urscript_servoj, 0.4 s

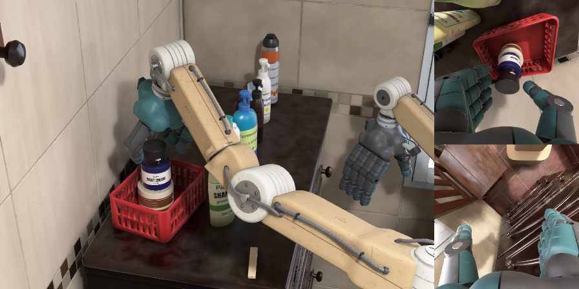R joints 56 16 63 18 -116 -80, 661 -242 1107, 0 0 -100, 0 100 0, 156, tips 0 -96 181, 43 93 184, 14 93 184, -14 93 184, -43 93 184. L joints 82 35 41 24 -104 -76, 772 380 1369, 37 1 -93, -28 95 -10, 73, tips 0 52 180, 43 -47 184, 14 -47 184, -14 -47 184, -43 -47 184. Torso joints 675. Camera -508 980 2237, 73 -44 -53, -52 -86 -1
servoj([0.9725, 0.2784, 1.0925, 0.3197, -2.0307, -1.4042]) # right
rq_move(0) # right
set_thumb([0.000, -0.096, 0.181]) # right
set_index([0.043, 0.093, 0.184]) # right
set_middle([0.014, 0.093, 0.184]) # right
set_ring([-0.014, 0.093, 0.184]) # right
set_little([-0.043, 0.093, 0.184]) # right
servoj([1.4328, 0.6079, 0.7120, 0.4274, -1.8097, -1.3301]) # left
rq_move(136) # left
set_thumb([0.000, 0.052, 0.180]) # left
set_index([0.043, -0.047, 0.184]) # left
set_middle([0.014, -0.047, 0.184]) # left
set_ring([-0.014, -0.047, 0.184]) # left
set_little([-0.043, -0.047, 0.184]) # left
set_torso([0.675])

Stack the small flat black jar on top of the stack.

servoj([0.9717, 0.2784, 1.0948, 0.3199, -2.0318, -1.4038]) # right
servoj([1.4905, 0.6353, 0.7092, 0.4291, -1.8703, -1.3386]) # left
set_thumb([0.000, 0.051, 0.180]) # left
set_index([0.043, -0.048, 0.184]) # left
set_middle([0.014, -0.048, 0.184]) # left
set_ring([-0.014, -0.048, 0.184]) # left
set_little([-0.043, -0.048, 0.184]) # left
